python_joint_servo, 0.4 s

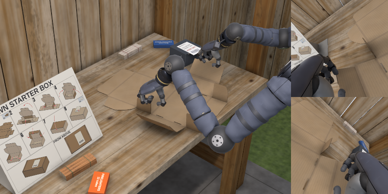R joints 52 22 -59 108 23 -101 63, 540 -64 137, -2 -4 -100, 100 -7 -2, 21, tips 17 22 106, 17 72 107, 6 44 75, -10 40 66, -22 39 59. L joints 30 28 -10 103 18 -101 25, 563 325 131, -13 3 -99, -96 -26 12, 21, tips 17 -22 106, 17 -71 107, 6 -43 74, -10 -40 66, -21 -39 60. Torso joints 732. Base. Camera -267 1485 1180, 49 -65 -58, -80 -60 1
right.servo_j([0.907, 0.381, -1.031, 1.883, 0.401, -1.755, 1.102])
right.gripper.move(0.021)
right.move_thumb(0.017, 0.022, 0.106)
right.move_index(0.017, 0.072, 0.107)
right.move_middle(0.006, 0.044, 0.075)
right.move_ring(-0.010, 0.040, 0.066)
right.move_little(-0.022, 0.039, 0.059)
left.servo_j([0.520, 0.495, -0.174, 1.804, 0.319, -1.754, 0.432])
left.gripper.move(0.021)
left.move_thumb(0.017, -0.022, 0.106)
left.move_index(0.017, -0.071, 0.107)
left.move_middle(0.006, -0.043, 0.074)
left.move_ring(-0.010, -0.040, 0.066)
left.move_little(-0.021, -0.039, 0.060)
torso.move(0.732)
base.move(0.000, 0.000, 0.000)

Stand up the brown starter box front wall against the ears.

right.servo_j([0.937, 0.348, -1.117, 1.922, 0.426, -1.643, 0.952])
right.gripper.move(0.022)
right.move_thumb(0.017, 0.021, 0.107)
right.move_index(0.017, 0.073, 0.108)
right.move_little(-0.021, 0.039, 0.059)
left.servo_j([0.585, 0.513, -0.224, 1.711, 0.464, -1.672, 0.183])
left.gripper.move(0.022)
left.move_thumb(0.016, -0.021, 0.106)
left.move_index(0.017, -0.073, 0.108)
left.move_middle(0.006, -0.043, 0.075)
left.move_ring(-0.010, -0.040, 0.067)
left.move_little(-0.021, -0.038, 0.059)
